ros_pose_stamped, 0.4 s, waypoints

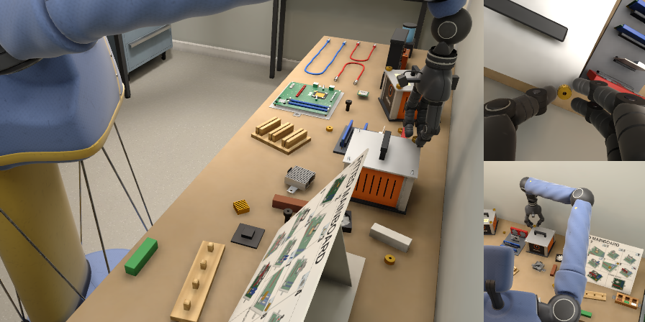R 932 -126 138, 0 0 -100, 8 100 0, 19, tips 0 -22 177, 15 20 178, -15 21 178. Base. Camera 463 -979 662, 4 82 -57, 100 -4 1
pose: {position: {x: 0.9318, y: -0.1262, z: 0.1378}, orientation: {x: -0.041, y: -0.999, z: -0.001, w: 0.002}}
gripper: {position: 0.0195}
thumb: {thumb_x: 0.0000, thumb_y: -0.0217, thumb_z: 0.1766}
index: {index_x: 0.0152, index_y: 0.0201, index_z: 0.1781}
middle: {middle_x: -0.0152, middle_y: 0.0205, middle_z: 0.1782}
base: {forward: 0.0000, left: 0.0000, turn_left: 0.000}

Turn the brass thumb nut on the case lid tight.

pose: {position: {x: 0.9334, y: -0.1257, z: 0.1379}, orientation: {x: 0.372, y: -0.928, z: -0.002, w: 0.001}}
gripper: {position: 0.0193}
thumb: {thumb_x: 0.0000, thumb_y: -0.0214, thumb_z: 0.1766}
index: {index_x: 0.0152, index_y: 0.0205, index_z: 0.1782}
middle: {middle_x: -0.0152, middle_y: 0.0203, middle_z: 0.1783}
base: {forward: 0.0000, left: 0.0000, turn_left: -0.001}
